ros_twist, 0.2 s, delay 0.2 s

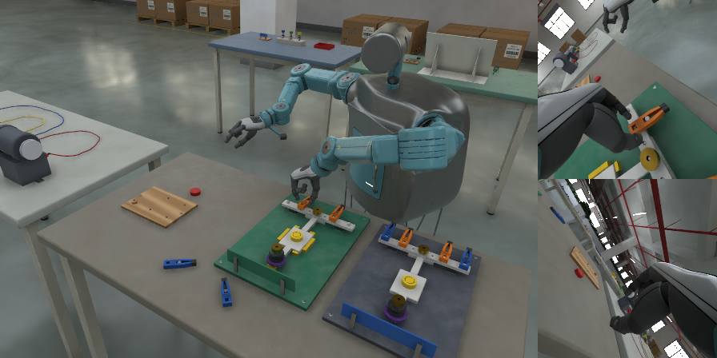R 536 -292 107, 70 -8 -71, 68 37 63, 29, tips 15 17 124, 15 77 125, 6 44 74. L 410 82 69, -5 2 -100, -62 79 5, 18, tips 15 -23 124, 15 -70 126, 7 -42 67. Base. Camera 876 1014 748, -30 -81 -51, -94 34 2

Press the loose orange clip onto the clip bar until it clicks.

right_twist: {linear: {x: 0.000, y: 0.000, z: 0.000}, angular: {x: 0.00, y: 0.00, z: 0.00}}
right_gripper: {position: 0.029}
right_thumb: {thumb_x: 0.000, thumb_y: 0.000, thumb_z: 0.000}
right_index: {index_x: 0.000, index_y: 0.000, index_z: 0.000}
right_middle: {middle_x: 0.000, middle_y: 0.000, middle_z: 0.000}
left_twist: {linear: {x: -0.005, y: 0.019, z: -0.035}, angular: {x: 0.15, y: 0.14, z: -0.01}}
left_gripper: {position: 0.019}
left_thumb: {thumb_x: 0.000, thumb_y: 0.000, thumb_z: 0.000}
left_index: {index_x: 0.000, index_y: 0.000, index_z: 0.000}
left_middle: {middle_x: 0.000, middle_y: 0.000, middle_z: 0.000}
cmd_vel: {linear: {x: 0.000, y: 0.000}, angular: {z: 0.00}}
